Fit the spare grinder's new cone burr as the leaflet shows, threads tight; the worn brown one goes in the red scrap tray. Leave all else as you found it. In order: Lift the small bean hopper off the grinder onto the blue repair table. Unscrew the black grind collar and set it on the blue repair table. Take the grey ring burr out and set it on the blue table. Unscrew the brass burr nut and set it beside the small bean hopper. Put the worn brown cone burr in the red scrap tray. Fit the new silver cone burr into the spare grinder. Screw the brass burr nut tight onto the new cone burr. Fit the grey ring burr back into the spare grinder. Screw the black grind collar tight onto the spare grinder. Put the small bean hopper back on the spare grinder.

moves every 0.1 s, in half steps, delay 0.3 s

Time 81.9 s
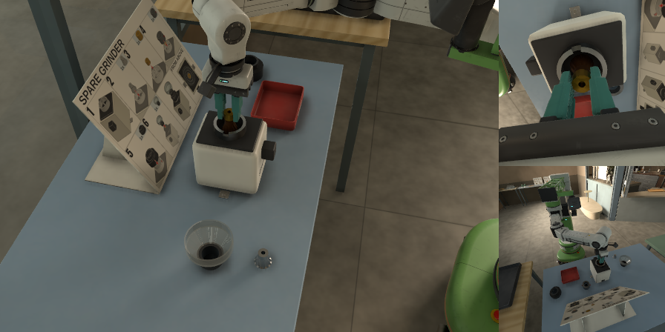C549 R487700458500600500401500516024e555651505

R499498502500392500500
R498498504500392500500
R498498504500390500500
R499498502500390500500
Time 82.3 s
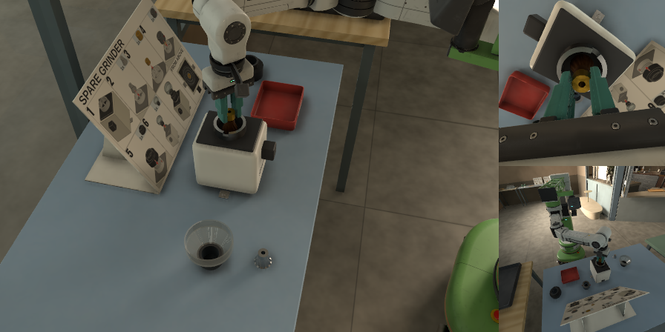C549 R487700458500600500419500441024e555651505

R497498501500390500500
R497498501502398501510
R497498501502434501500
hold
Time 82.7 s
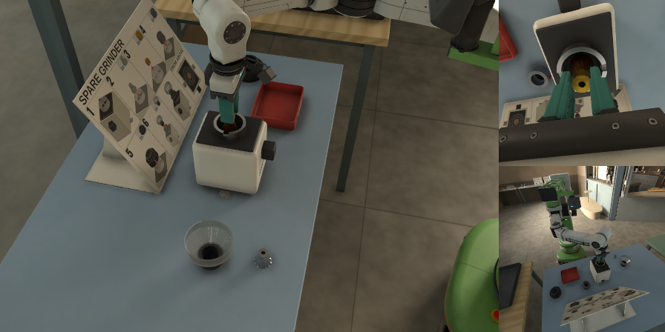C549 R488700459500600500484500401024e555651505

R497498501500496500500
hold
hold
hold
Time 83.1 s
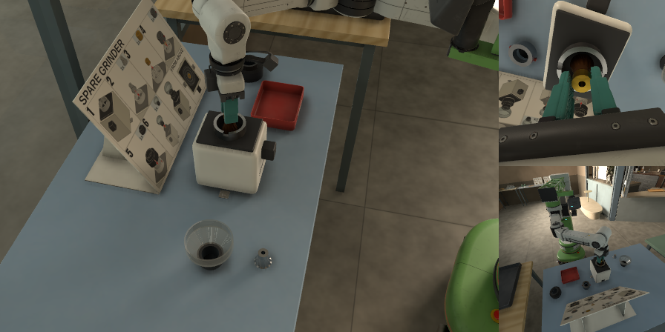C549 R487700459500600500523500403030e555651505

hold
R502500501500544500500
R502500501500588500500
R500500500500608500500
R500500500500608500500
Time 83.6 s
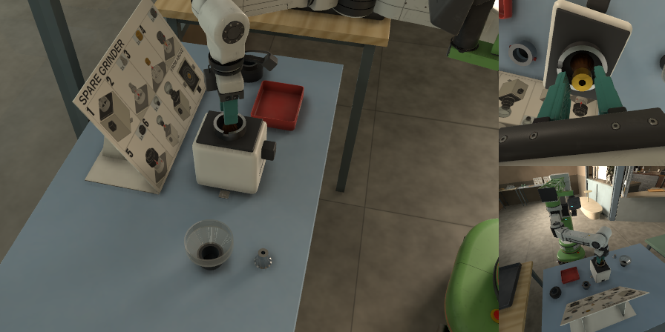C549 R487700459500600500523500403034e555651504

R500500500500608500500e498506499
R500498500500608500500
R500498500500610500500
R500498500500610500500
